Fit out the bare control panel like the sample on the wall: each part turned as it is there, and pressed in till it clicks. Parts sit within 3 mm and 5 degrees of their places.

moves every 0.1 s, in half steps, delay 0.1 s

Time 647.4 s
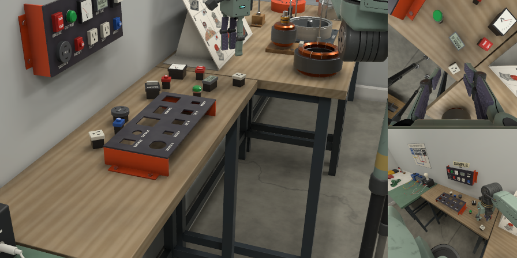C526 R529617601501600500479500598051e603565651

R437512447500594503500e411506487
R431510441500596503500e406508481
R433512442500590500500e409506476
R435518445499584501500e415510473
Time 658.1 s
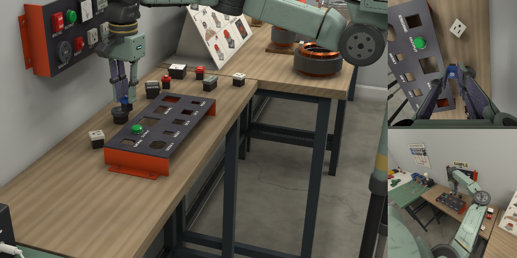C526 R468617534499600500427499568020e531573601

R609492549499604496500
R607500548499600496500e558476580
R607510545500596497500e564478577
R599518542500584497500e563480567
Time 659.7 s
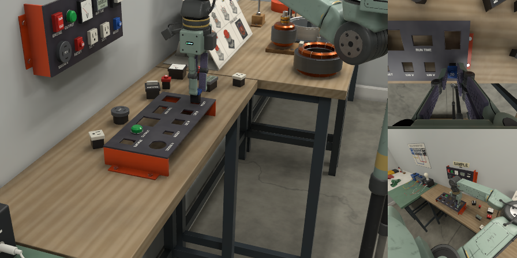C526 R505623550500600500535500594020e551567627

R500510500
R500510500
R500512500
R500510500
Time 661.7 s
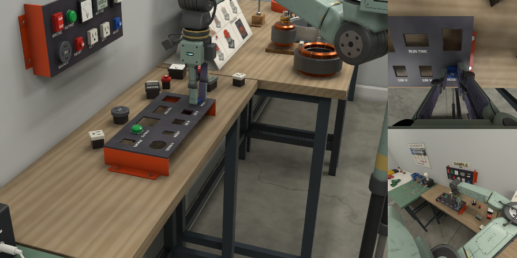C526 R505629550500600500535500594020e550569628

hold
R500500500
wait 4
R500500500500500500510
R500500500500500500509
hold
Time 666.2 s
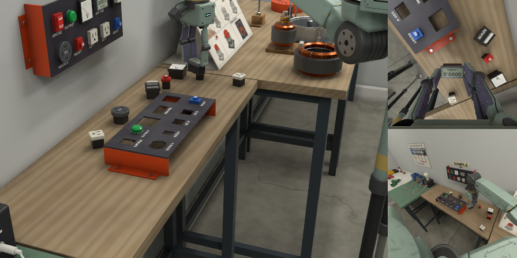C526 R503614577500600501422500563049e564573641

R466500434499398501500e442502458
R466500434499400501500
R464500435500400500500e448494453
R463500431500398500500e448490447
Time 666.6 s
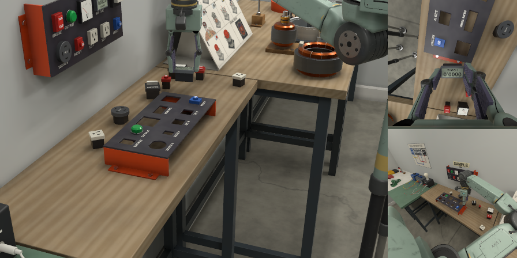C526 R496615563500600500400500491049e551573631

R463502428500396500500e444504443
R462508426499400501500e443522441
R460514428499404501500e450514440
R463520431500412500500e461494441
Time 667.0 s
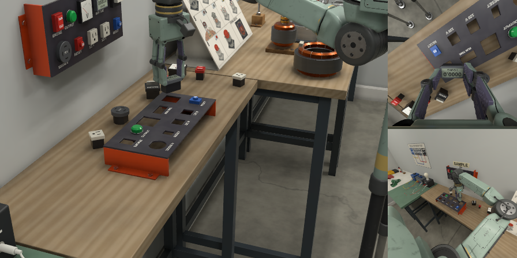C526 R487616547501600500434501425049e539575617

R475526452500434503500
R487530474500458503500
R495522491499478501500
hold
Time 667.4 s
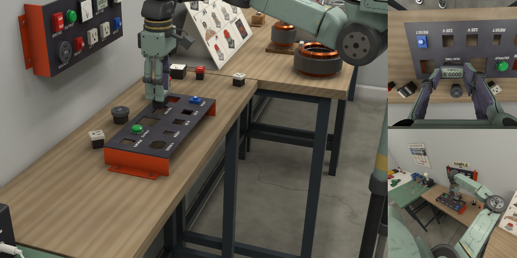C526 R483622539500600500465500406049e535576612

hold
hold
R500500500
R500504500
R500508500
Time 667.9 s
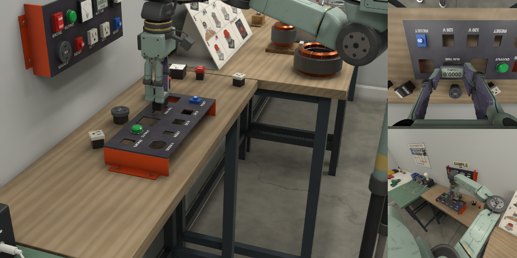C526 R483622539500600500465500406049e535576612

R500510500
R500510500
R500510500
R500510500
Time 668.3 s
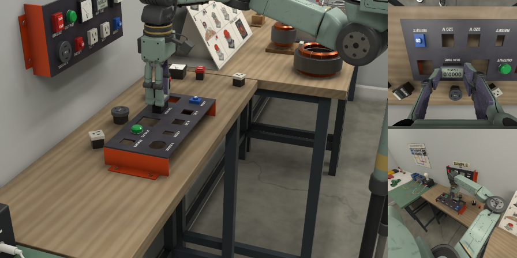C526 R483624540499600500465500406049e535577612

R500514500
R500512500
R500510500
R500510500
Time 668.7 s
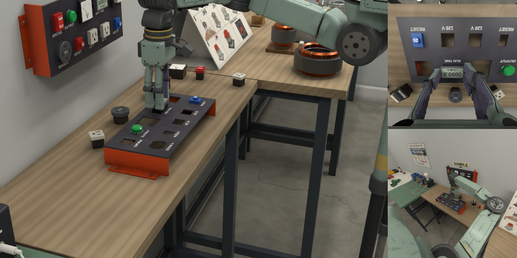C526 R483627540500600500465500406049e535579613

R500512500
R500512500
R500510500
R500510500
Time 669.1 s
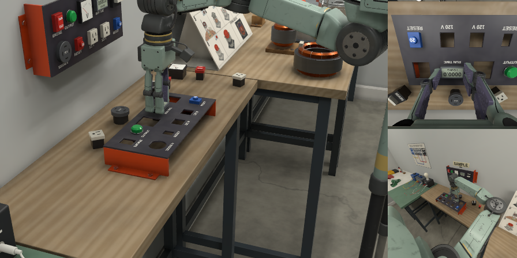C526 R483629540500600500465500406049e534580613

R500512500
R500516500
R500520500
R501524501
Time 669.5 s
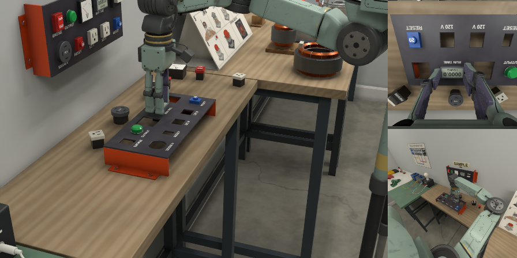C526 R483629540500600500465500406049e534580613

R503528500
R503532500
R501538501
R497504500
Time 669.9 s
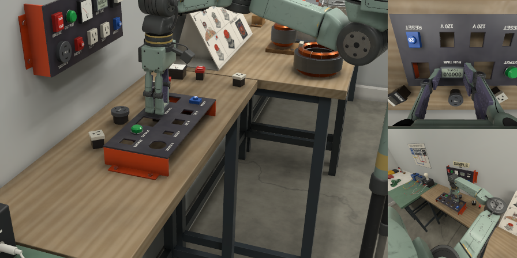C526 R483629540498600500465499406049e535580613

R500502500
hold
hold
hold
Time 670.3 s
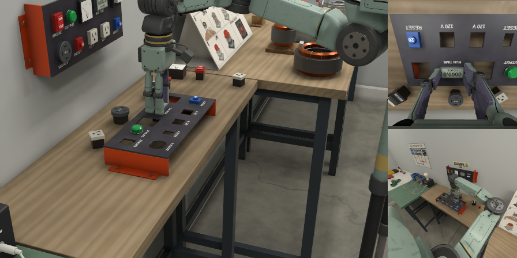C526 R483629540499600500465499406049e535580613

hold
R500502500501500499510
R503502500501500499508
hold
R500500500
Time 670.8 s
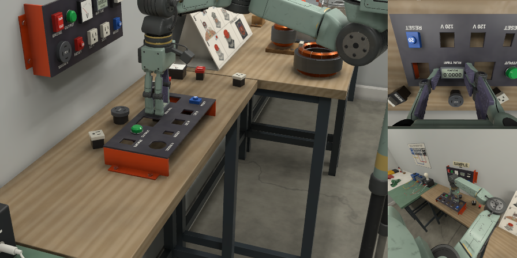C526 R483630540500600500465500406057e535580613

R499498501
R500478503
R501450510500498500478
R501442542500494500500
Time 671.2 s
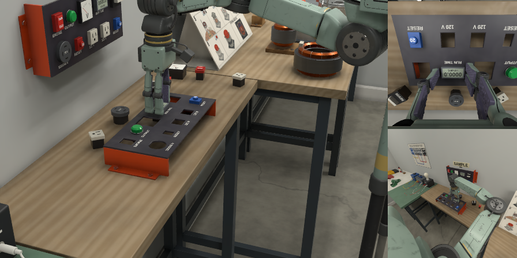C526 R483626540500600500465500406056e535577613

R500450582499490499500
R502470608499486499500
R501484619500484500500e554494567
R501496619501484499500e559484560
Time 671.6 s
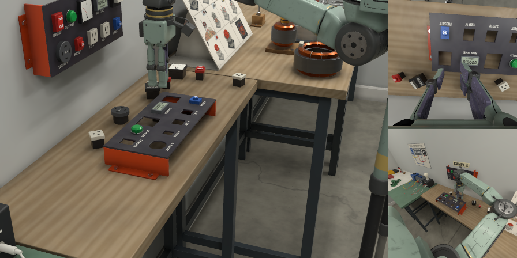C526 R484617559500600500473499404035e545575625

R503500620501484499500e560488556
R501504622500484500500
R501510619500486500500
R502526605501488499500
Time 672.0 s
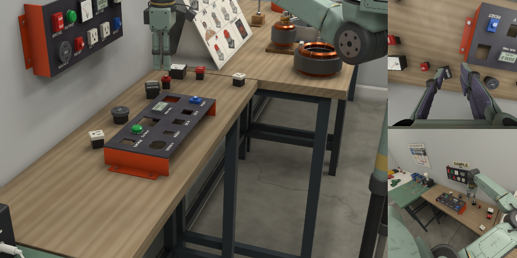C526 R484617585500600499485499401035e558576637

R501544589503488500500
R499548555501490501500
R501544524
R501528507501498499500
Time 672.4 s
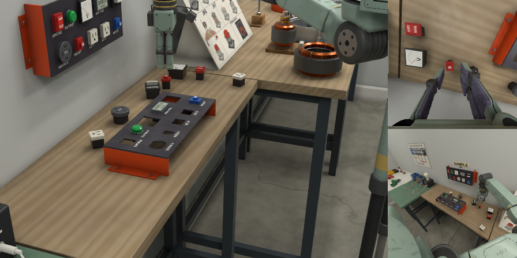C526 R484626601500600499493499400035e563582643

hold
hold
hold
R497516500
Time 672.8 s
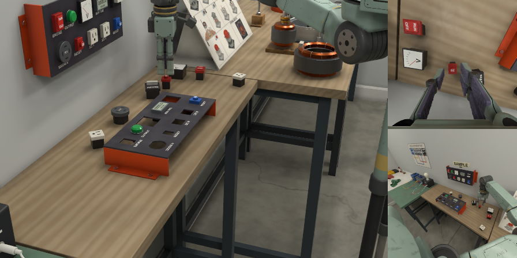C526 R485628602500600500493500400035e563582643

R496530498
R499528499
R500518500500500503474
R500512500
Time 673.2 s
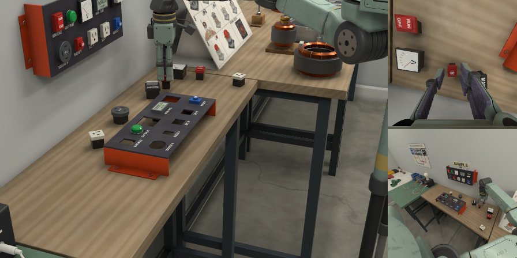C526 R484634602500600500493500400035e563585643

R500508500500500500500
hold
hold
hold
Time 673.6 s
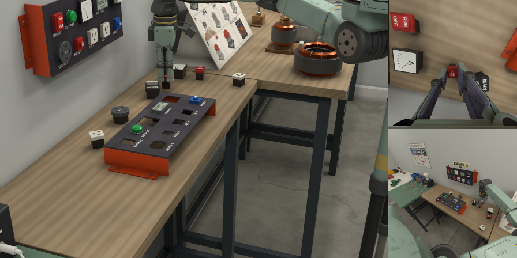C526 R484635602500600500494500400021e563585644

hold
R500468497
R502436490500502500500
R503418459500506500500
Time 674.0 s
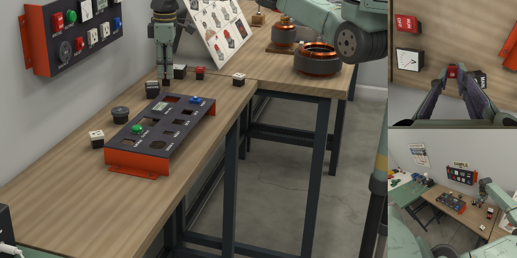C526 R484628601500600500493500400020e563582643

R504420425500508500500
R505440400500510500500
R505464386499510499500
R506482377499510499500
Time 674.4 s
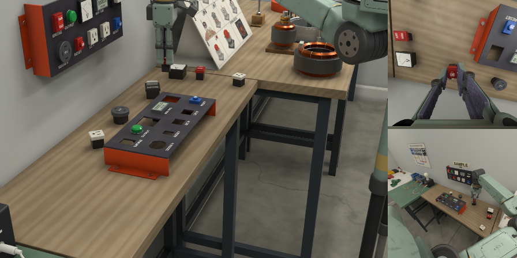C526 R485615581500600500486500401020e555573634

R507492373500512500500
R507498373500512500500
R509500372499512501500
R507502373499512501500
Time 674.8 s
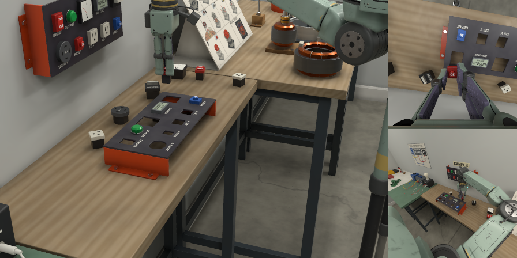C526 R487614553500600501477501403020e543569621

R507502373497512500500
R507502376497510500500
R507506379500510500500
R507516381500508500500
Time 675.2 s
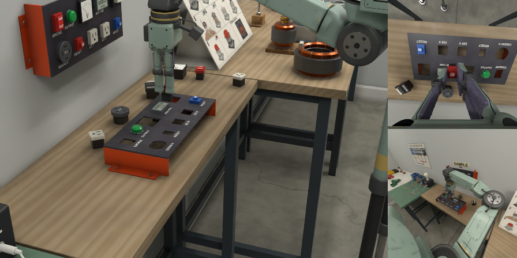C526 R488614525500600501469501405020e533567602

R505524394499508501500
R504532428
R503532465499504501500
R499522487
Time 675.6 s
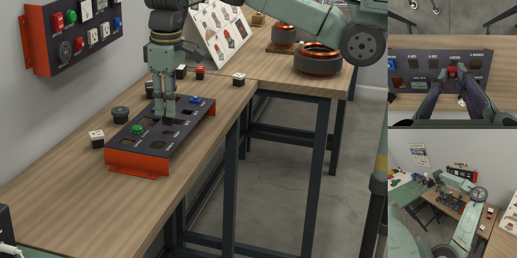C526 R489621509500600501465500406020e528569589

hold
hold
hold
R501502501
R500506500
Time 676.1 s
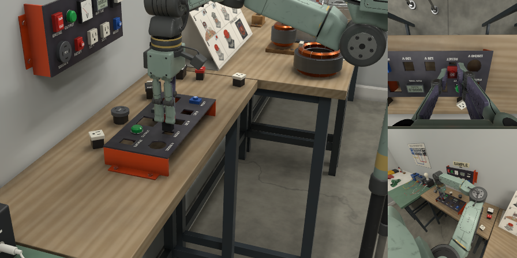C526 R489622508500600500464500407020e528570589

R500510500
R500510500
R500510500
R500510500
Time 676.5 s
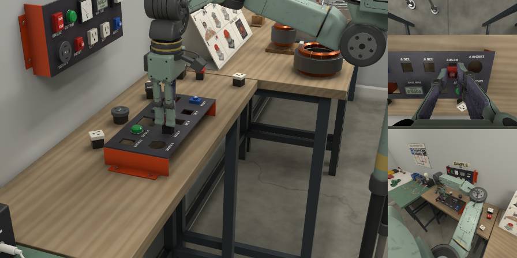C526 R489624508500600500464500407020e527571590

R500512500
R500512500
R500510500
R500510500
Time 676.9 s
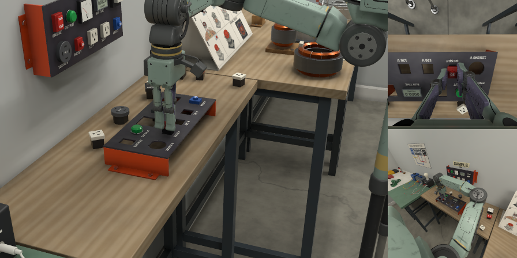C526 R489626508500600500464500407020e527572590

R500512500
R500512500
R500510500
R500510500
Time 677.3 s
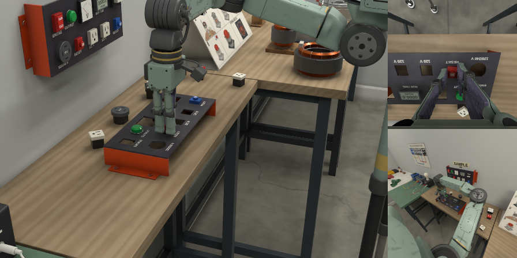C526 R489629508500600500464500407020e527573590

R500510500
R500514500
R500518500
R500522500
R499528501
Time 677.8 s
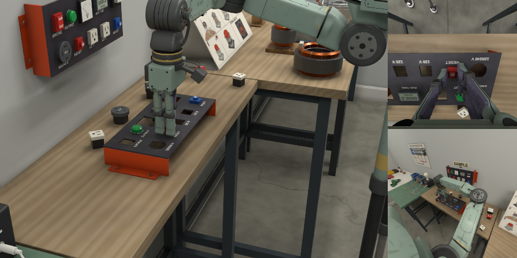C526 R489629508499600500464500407020e527573590

R499532501
R500534500
R500540500
R497504500
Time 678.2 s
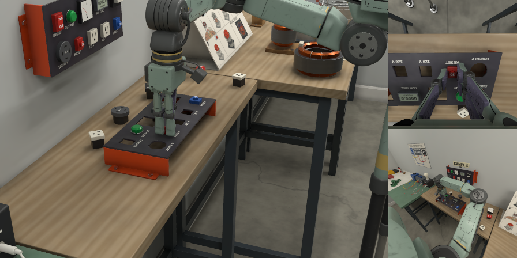C526 R489629508499600500464499407020e527574590

hold
hold
hold
hold
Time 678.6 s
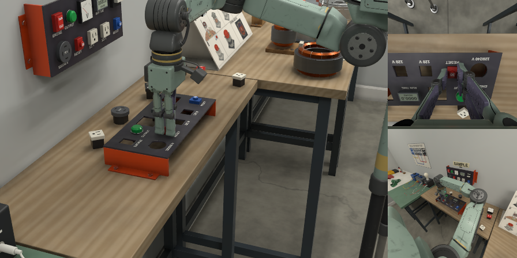C526 R489629508500600500464500407020e527574590

hold
R500500500
hold
hold
hold
R500500500500500500510
R500500500500500500509
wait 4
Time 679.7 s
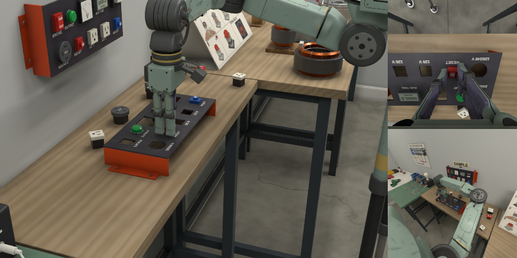C526 R489629508500600500464500407023e527573590

hold
hold
hold
R496480501500494500500
R487452501500488500516
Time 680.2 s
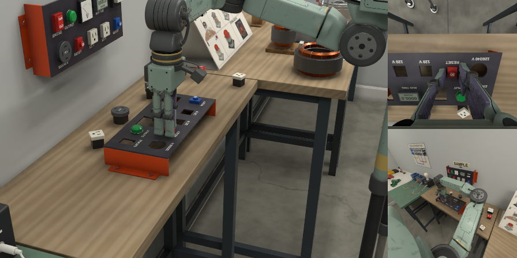C526 R489629509500600500465500406029e527573590

R453446505501474504500
R413456513501458507500
R389478516501446507500
R378496518501440510500
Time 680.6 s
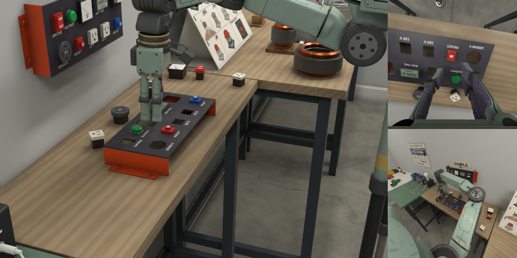C526 R475618510497600500489499401045e526572584

R389518516501444510500
R403536514500452508500
R435546509498464507500
R466546504500476506500
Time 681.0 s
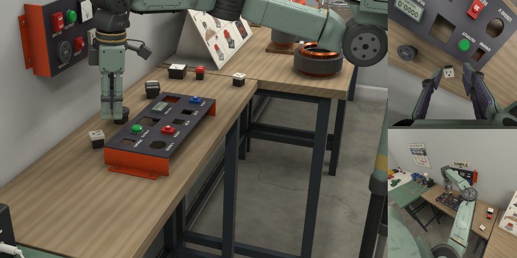C526 R453623514492600497528499404045e523578576

R487530501500488506500
hold
hold
hold
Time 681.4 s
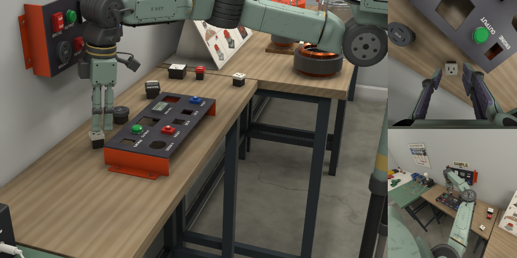C526 R450628514490599496535500406045e522580577

R494516500
R490530501
R490530501
R494518500500500500473
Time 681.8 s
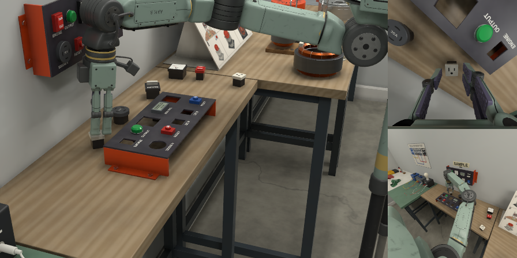C526 R449632514490599496535500406045e522582576

R499510499
hold
R500504500
hold
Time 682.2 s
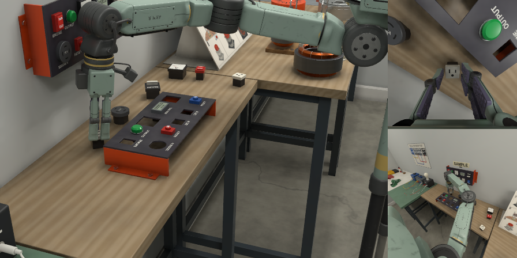C526 R448634514490599496535500406031e522583576

hold
hold
hold
R509478497500512500500
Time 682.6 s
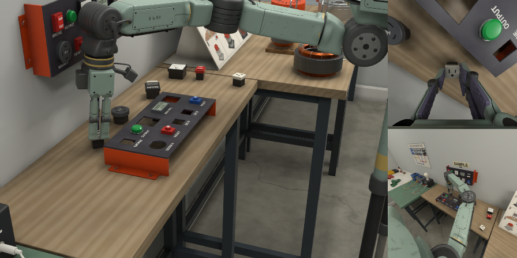C526 R448634514490599496535500406030e522583576

R517456495500530500500
R523442495500558500500
R526446498500582500500
R527454502500592500500
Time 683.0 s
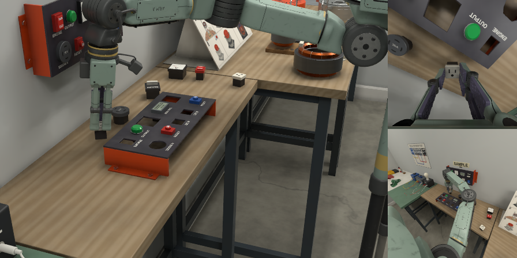C526 R452625514489599499504500400030e523576576

R529460508499598499500
R531468510499600499500
R534478510499596499500
R536484510500596500500
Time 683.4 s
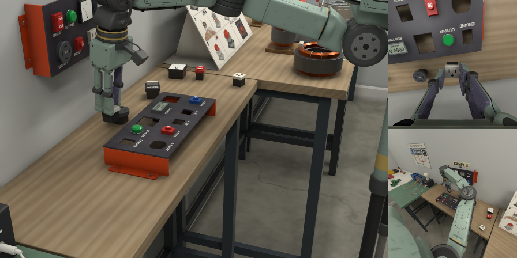C526 R459617515492599506436499423030e525570576

R538488511501598499500
R538494511499598499500
R539498510499600499500
R539498510500598500500
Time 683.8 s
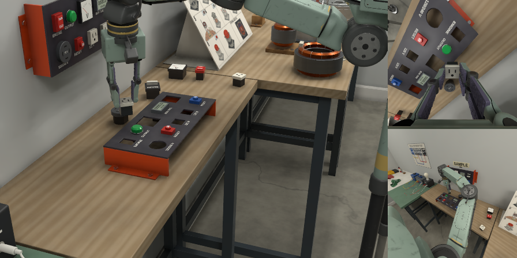C526 R467615517498599510401499486030e527567579

R539498510500596500500
R541500509499596499500
R541500509499596499500
R544502509500600500500e519474532
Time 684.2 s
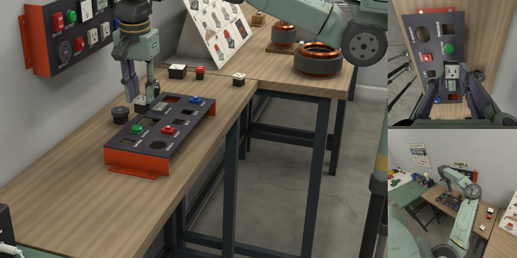C526 R476615519505599509417500556030e529564585

R545504510500598500500e513494540
R545504510499598499500e510506546
R545508510499598499500e510514548
R545514510499592499500e510516548
